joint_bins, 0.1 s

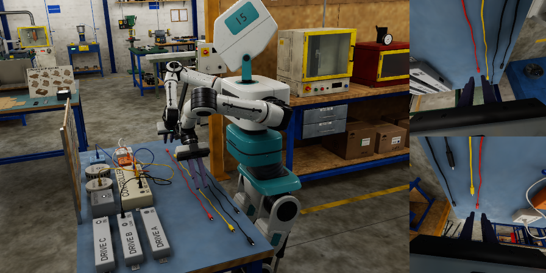R joints 114 37 -131 122 85 -102 -9, 363 -348 94, -1 -70 -72, 100 -2 1, 20. L joints 110 10 -122 111 104 -101 4, 346 200 97, -2 69 -72, -100 -3 0, 20. Torso joints 382. Base. Camera 659 1348 720, -26 -90 -34, -95 29 -4

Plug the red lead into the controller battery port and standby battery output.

124 127 126 127 124 130 130 40 124 128 125 128 124 130 129 40 128 128 128 128
